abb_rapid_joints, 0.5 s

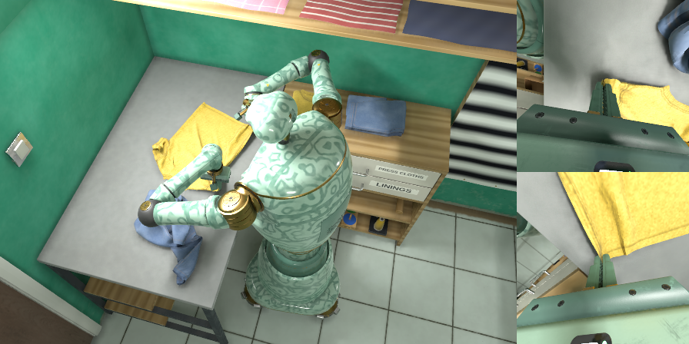R joints 93 54 -99 123 -132 94 -48, 418 -220 35, 1 1 -100, 100 -1 1, 3. L joints 79 35 -86 134 110 -117 75, 334 108 48, -1 0 -100, 87 49 -1, 3. Torso joints 259. Base. Camera -371 647 1501, 36 -40 -84, -77 -64 -2
T_ROB_R: MoveAbsJ [92.5,54.0,-98.9,122.6,-131.6,94.4,-47.6], vmax, fine, tool0;
T_ROB_R: g_MoveTo 2.8;
T_ROB_L: MoveAbsJ [79.0,35.3,-86.1,133.6,110.4,-117.4,75.4], vmax, fine, tool0;
T_ROB_L: g_MoveTo 3.5;
Set_torso [259.0];
Set_base [0.0,0.0,0.0];

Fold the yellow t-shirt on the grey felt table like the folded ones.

T_ROB_R: MoveAbsJ [92.4,53.8,-98.9,122.2,-131.6,94.3,-47.7], vmax, fine, tool0;
T_ROB_R: g_MoveTo 5.5;
T_ROB_L: MoveAbsJ [78.8,35.3,-86.0,133.2,110.3,-117.3,75.0], vmax, fine, tool0;
T_ROB_L: g_MoveTo 0.0;
Set_base [-60.9,0.4,0.1];
